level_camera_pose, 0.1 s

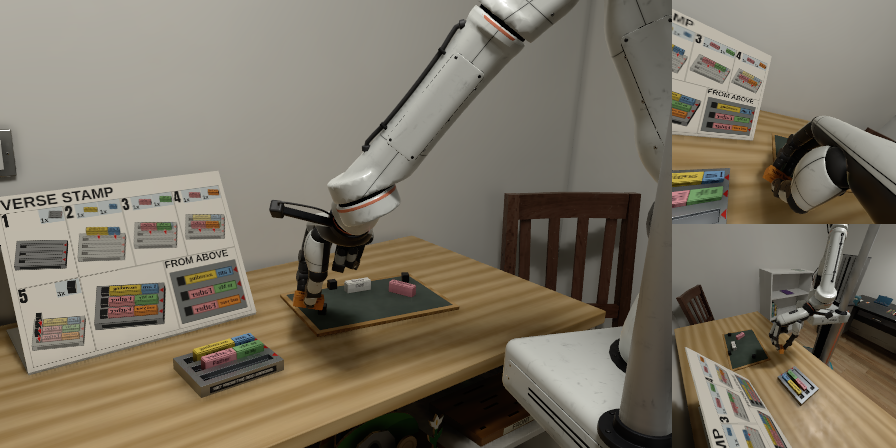R -36 435 1019, -20 97 16, -6 -17 98, 12, tips 21 51 176, 34 84 178, 9 85 177, -14 61 80, -31 60 72. Camera 548, 1 29 96, 100 -2 0
R491609505480597516494483598012t500500500i500500500m500500500r500500500l500500500

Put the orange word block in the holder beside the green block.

R480611495482597515471480594000t502519493i498490497m499490496l501500500
